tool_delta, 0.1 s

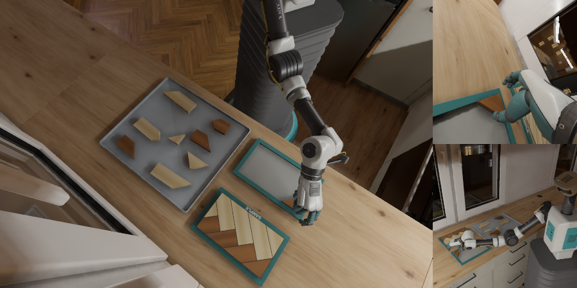R 267 809 131, -21 96 -18, 13 -15 -98, 69, tips 15 5 124, 24 89 126, 6 89 126, -10 39 65, -21 38 59. Base. Camera 851, -1 91 41, 100 1 0

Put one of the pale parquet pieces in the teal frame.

R471488481503498506499t500500500i500500500m500500500r500501500l500501501 B500500500
